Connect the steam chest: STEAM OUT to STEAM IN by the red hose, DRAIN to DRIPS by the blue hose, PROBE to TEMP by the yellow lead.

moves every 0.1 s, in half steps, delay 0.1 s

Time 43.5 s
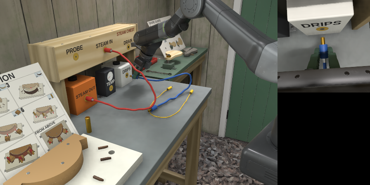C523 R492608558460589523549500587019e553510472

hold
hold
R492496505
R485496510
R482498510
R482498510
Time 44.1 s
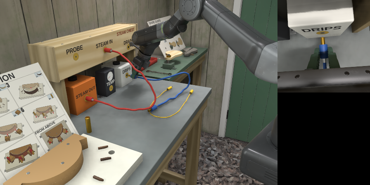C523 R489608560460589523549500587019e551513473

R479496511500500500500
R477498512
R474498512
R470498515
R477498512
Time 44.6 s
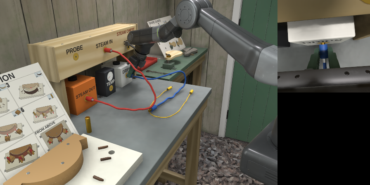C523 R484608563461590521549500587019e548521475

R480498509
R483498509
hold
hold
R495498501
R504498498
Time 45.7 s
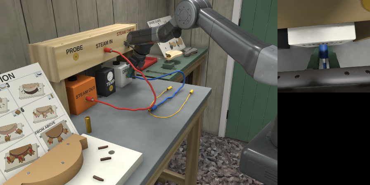C523 R483608563460589523549500587019e549519474

hold
hold
hold
hold
hold
R503488495500494500500
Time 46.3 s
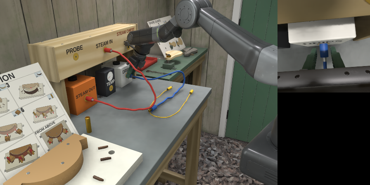C523 R484608563460589523549500587033e549519474

R510470487500484500500
R520452470500474500500
R531442448502464501500
R539442427501456503503
R542452413499452502500
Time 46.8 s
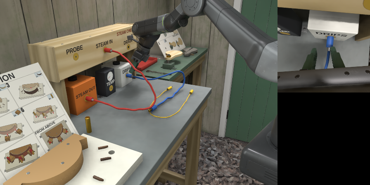C523 R489597555455588514528499596033e554508472

R546466407500450500505
R548482403500450500500
R550496400498452499500
R550508400498452499500
R552516401499450502500
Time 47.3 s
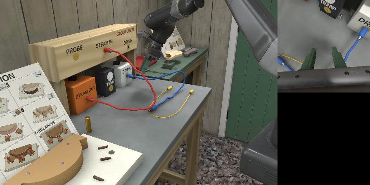C523 R502592529453588493482499598038e563489464

R551522402497450501500
R547528405497452501500
R541532408497452501500
R534532416497452501500
R526530429497456501500
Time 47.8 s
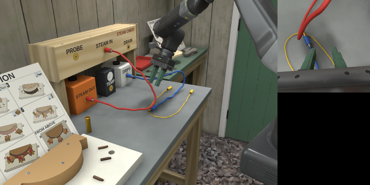C523 R515599504460587471440499580038e567483459

R516528446497464501500
R507524465498474499500
R502516480498484499500
hold
hold
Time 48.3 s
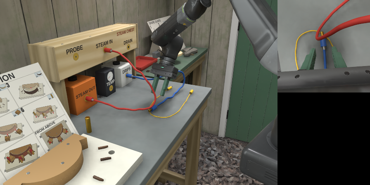C523 R517605493469586460421500562038e564485459

hold
R495522485508496507494
R487544471512494514500
R482554468511496513500
R480552474507498509500
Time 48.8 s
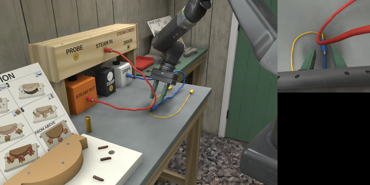C523 R515611489464586464420492560038e562486459

R484536484504498505500
R492518490
R499506495
hold
hold
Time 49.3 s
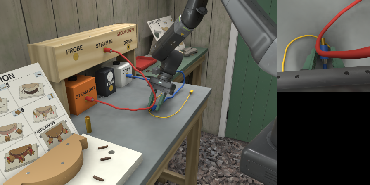C523 R512619486462586466420488558032e558490460

R500498500500500500468
hold
hold
hold
hold
hold
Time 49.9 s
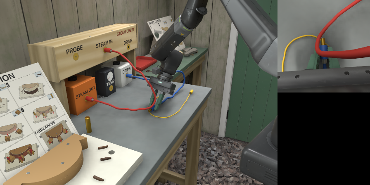C523 R512619486462586466420488558019e558490460

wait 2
R505478508498512499500
R507454523497524498500
R504434544498534496500
R495426562496542495500
R489426577496546495500
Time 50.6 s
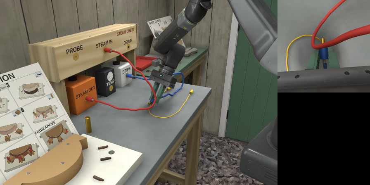C523 R513610492459586471430490571019e563485458

R486430587495548497500
R484436593497550498500
R486442598499552497500
R485446600501550498500
R485448600503550499500
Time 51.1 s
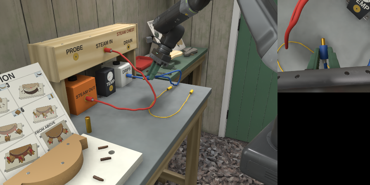C523 R509592517452587488469496595019e568481458

R485452603501550498500
R484452602500550500500
R481454603499550502500
R478454599499550502500
R472460590497546501500
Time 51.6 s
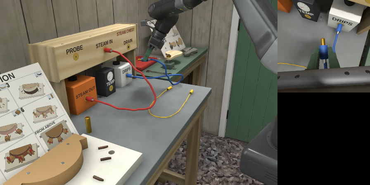C523 R503577549453587513521497598019e566488464

R468466577496540502500
R470476554498530503500
R475484534501520503500
R486492515501510503500
R496496502500504500500
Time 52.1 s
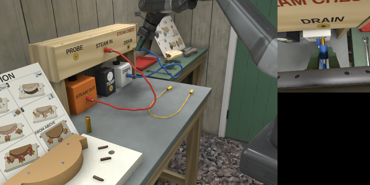C523 R496571565456587524549500587019e561497469

hold
hold
hold
hold
hold
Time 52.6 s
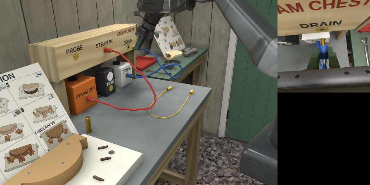C523 R495571565457587525550500587019e561497469

hold
R491494504
R480492509500498500500
R478496510
R480498509
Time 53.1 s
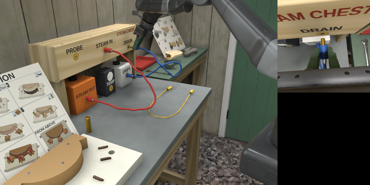C523 R492570567457587524549500587019e558501471

R478496510
R475496511
R474498512
R471498513
R477498512
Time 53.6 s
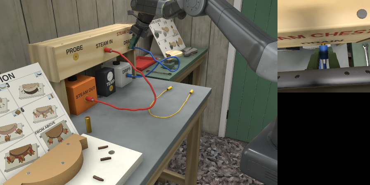C523 R487570570458588523549500587019e554511474

R480498509
hold
hold
hold
R495498501
R505498496
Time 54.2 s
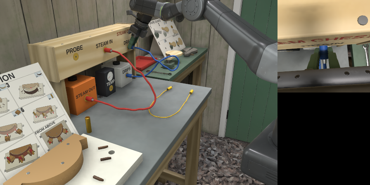C523 R487570570458588523549500587019e554511474

R506498494
hold
hold
R503498495500500500514
hold
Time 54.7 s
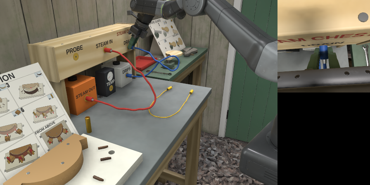C523 R487570570457587525549500587019e555508473

hold
R503496495
R502494497
R509478493500510500500
R519458488500522500500
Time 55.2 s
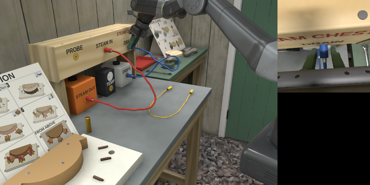C523 R487570570457587525549500587033e555508473

R528444477500534500500
R534446471499546497500
R536462468498550496500
R532484466498552496500
R536506463498552496500
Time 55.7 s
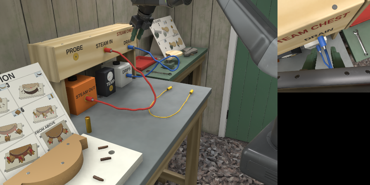C523 R495558564469587537576500565033e558492462

R537522457496550495500
R544538457494550494500
R548550454494552494500
R555560451495552497500
R557566450497552498500
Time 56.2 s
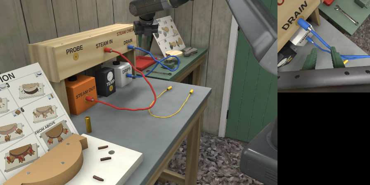C523 R506566553493590543598498521033e558485454

R559572451497552498500
R560578454498552499500
R559580460502552501500
R556582464503552502500
R550578474505548503500
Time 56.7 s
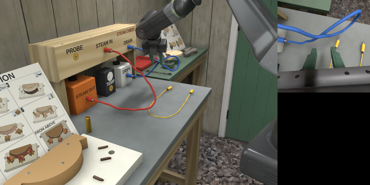C523 R523589540516590539594497467033e557486454

R542568483506542501500
R530554492504532500500
R520540498503524499500
R510520499
hold
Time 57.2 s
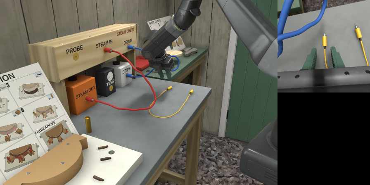C523 R532604537527589536580500440033e554492458

R501498498500500500500
hold
R502502501500500500493
R510524511500502500500
R520550521500504500500
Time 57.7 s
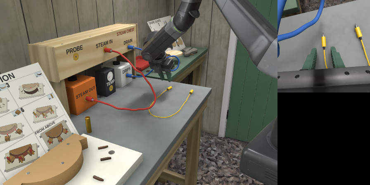C523 R532605537528589536579500439033e553493458

R522560525
R520554521502502501500
R513536513
R506518506
R503506502
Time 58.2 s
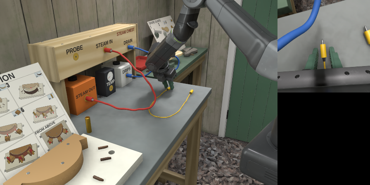C523 R537619543529589535577500437026e552502466

hold
hold
R501500498500500500475
hold
hold
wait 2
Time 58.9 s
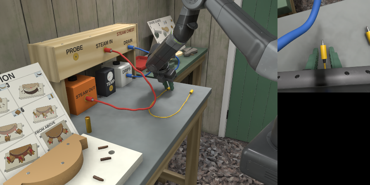C523 R537620543529589535578500437014e552503466

hold
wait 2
R495484492498490503500
R487466487496478507500
R476448481494468510500
R464442479488462512500
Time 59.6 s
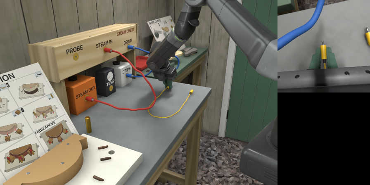C523 R535615542522591536584501446012e555496463

R453442481487460513500
R445446483487460513500
R436450485489460514500
R431456487493458516500
R427466489494454518500
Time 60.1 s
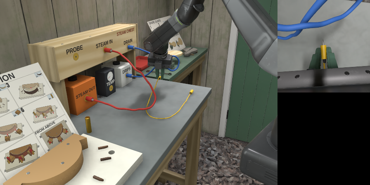C523 R522602538499595531597508477013e558488457

R425474490496452519500
R426486488499454518500
R428496485501454517500
R430506484501454517500
R433512483501454517500
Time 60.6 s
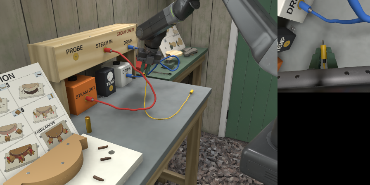C523 R499597534470593521594525525013e556489457

R437522481503454518500
R442530477503454518500
R444538476503454518500
R449542477503456518500
R454542480502458515500
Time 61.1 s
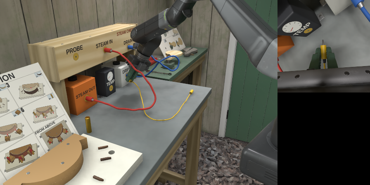C523 R483603529451587507572537559013e552496461

R459538483502460513500
R469530489501468510500
R479518497500478507500
R489506498
hold
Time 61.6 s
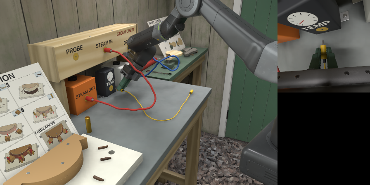C523 R472613526442581490544542579013e548510468

R501498498500500500500
hold
R500498500
R493496508500498500500
R486496515499498497500
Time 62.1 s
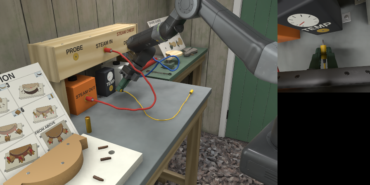C523 R472613526442580489544542579013e547511468

R482498515
R480498509500500500500
R482498510
R482498510
R478498513
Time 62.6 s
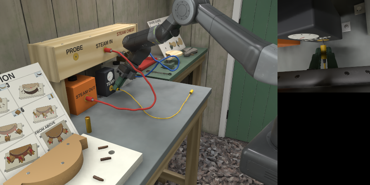C523 R467613530443581488544542579013e545517469

R476498513
R478498513
R483498509
hold
hold
